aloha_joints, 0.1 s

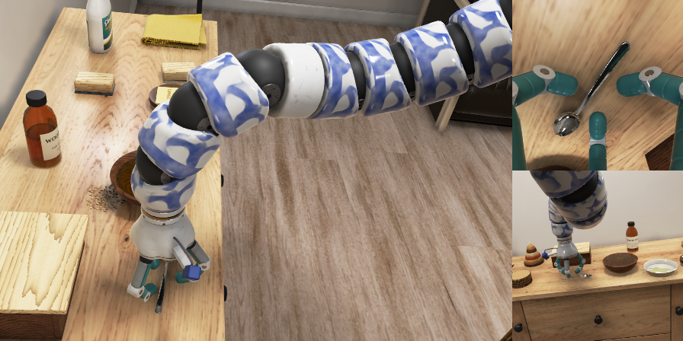R joints -75 8 15 18 28 -33 22, 448 300 17, 0 0 -100, 72 69 0, 40, tips 0 -28 133, 24 14 132, -24 14 133. Torso joints 822. Camera 56 654 688, 44 -63 -64, -75 -65 13
[-1.302, 0.131, 0.268, 0.320, 0.496, -0.571, 0.392, 0.28, 0.000, -0.028, 0.133, 0.024, 0.014, 0.132, -0.024, 0.014, 0.133, 0.822]

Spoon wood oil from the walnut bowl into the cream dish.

[-1.274, 0.111, 0.282, 0.365, 0.529, -0.585, 0.448, 0.28, 0.000, -0.028, 0.133, 0.024, 0.014, 0.133, -0.025, 0.014, 0.133, 0.823]
